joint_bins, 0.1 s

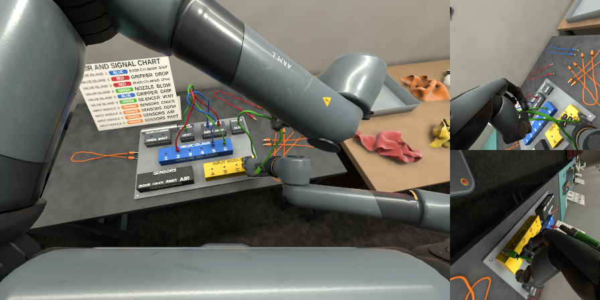R joints 25 68 -75 128 5 -36 -14, 442 -124 106, 65 -17 -74, -4 97 -26, 24, tips 17 26 124, 25 67 125, 6 67 125, -14 68 121. L joints 118 18 -93 108 84 -94 110, 438 -122 359, -3 34 -94, -100 -9 0, 0, tips 18 -37 108, 24 -53 109, 6 -45 63, -14 -43 57. Torso joints 773. Base. Head 0 57. Camera 120 0 714, 54 0 -84, 0 -100 0

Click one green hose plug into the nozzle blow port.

128 128 128 128 128 128 128 65 128 128 128 128 128 128 128 128 128 128 128 128 128 126 129 125 129 127 128 1 128 128 128 128 128 128 128 128 128 128 128 128 128 128 128 128 128 128
